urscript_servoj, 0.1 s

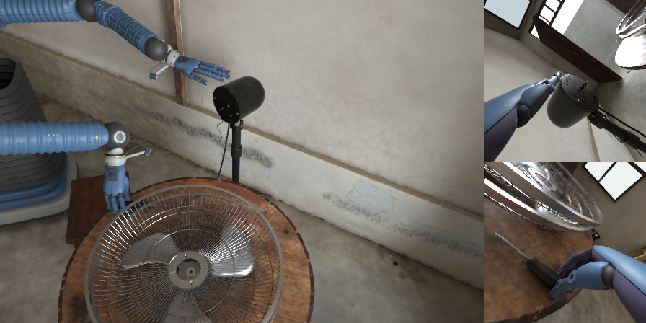R joints -15 111 13 101 74 -89 134, 634 -742 688, 3 -1 -100, -34 -94 0, 22, tips 15 23 145, 23 60 142, 6 61 142, -10 45 133. L joints 109 -5 -90 61 38 -35 49, 983 -376 834, 51 -24 -83, -59 60 -54, 31, tips 62 -120 84, 27 -160 111, 4 -172 118, -18 -163 112. Torso joints 127. Camera 765 -1476 1616, 23 65 -73, 96 -29 5
servoj([-0.2633, 1.9370, 0.2264, 1.7702, 1.2945, -1.5551, 2.3355]) # right
rq_move(207) # right
set_thumb([0.015, 0.023, 0.145]) # right
set_index([0.023, 0.060, 0.142]) # right
set_middle([0.006, 0.061, 0.142]) # right
set_ring([-0.010, 0.045, 0.133]) # right
servoj([1.9000, -0.0789, -1.5723, 1.0586, 0.6576, -0.6106, 0.8546]) # left
rq_move(186) # left
set_thumb([0.062, -0.120, 0.084]) # left
set_index([0.027, -0.160, 0.111]) # left
set_middle([0.004, -0.172, 0.118]) # left
set_ring([-0.018, -0.163, 0.112]) # left
set_torso([0.127])

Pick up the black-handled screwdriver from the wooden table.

servoj([-0.2261, 1.9445, 0.2294, 1.7727, 1.3106, -1.5869, 2.3188]) # right
rq_move(239) # right
set_thumb([0.019, 0.054, 0.143]) # right
set_index([0.021, 0.044, 0.135]) # right
set_middle([0.006, 0.051, 0.138]) # right
servoj([1.8987, -0.0774, -1.5690, 1.0616, 0.6607, -0.6114, 0.8573]) # left
rq_move(187) # left
set_thumb([0.062, -0.121, 0.084]) # left
set_ring([-0.018, -0.162, 0.113]) # left
